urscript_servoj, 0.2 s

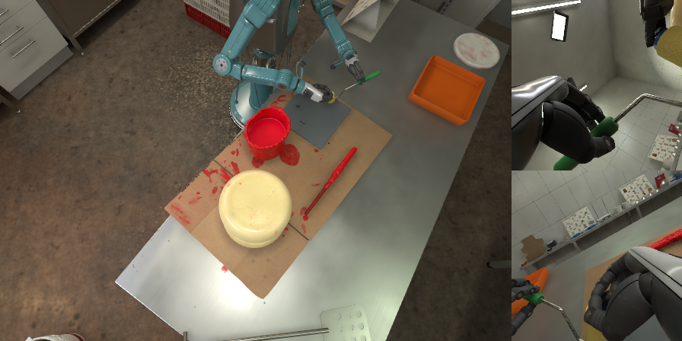R joints -27 24 21 129 44 -27 65, 413 -329 122, 67 66 -35, 71 -71 1, 0, tips 17 41 107, 19 52 108, 6 43 73. L joints 39 -12 -53 55 -5 25 -2, 524 -234 136, 70 -66 -26, 15 50 -85, 16, tips 16 -30 124, 22 -60 125, 4 -61 125. Torso joints 369. Base. Camera 337 -1195 1160, -9 35 -93, 94 35 4
servoj([-0.4781, 0.4250, 0.3628, 2.2468, 0.7613, -0.4781, 1.1331]) # right
rq_move(255) # right
set_thumb([0.017, 0.041, 0.107]) # right
set_index([0.019, 0.052, 0.108]) # right
set_middle([0.006, 0.043, 0.073]) # right
servoj([0.6756, -0.2027, -0.9282, 0.9524, -0.0866, 0.4374, -0.0318]) # left
rq_move(213) # left
set_thumb([0.016, -0.030, 0.124]) # left
set_index([0.022, -0.060, 0.125]) # left
set_middle([0.004, -0.061, 0.125]) # left
set_torso([0.369])
set_base([0.000, 0.000, 0.0000])

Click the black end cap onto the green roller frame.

servoj([-0.4690, 0.4197, 0.3620, 2.2525, 0.7532, -0.4910, 1.1385]) # right
set_thumb([0.017, 0.042, 0.105]) # right
set_index([0.019, 0.049, 0.106]) # right
set_middle([0.006, 0.043, 0.070]) # right
servoj([0.6755, -0.2028, -0.9284, 0.9520, -0.0866, 0.4394, -0.0316]) # left
rq_move(252) # left
set_thumb([0.018, -0.050, 0.117]) # left
set_index([0.021, -0.047, 0.121]) # left
set_middle([0.005, -0.052, 0.121]) # left
set_base([0.000, 0.000, 0.0005])
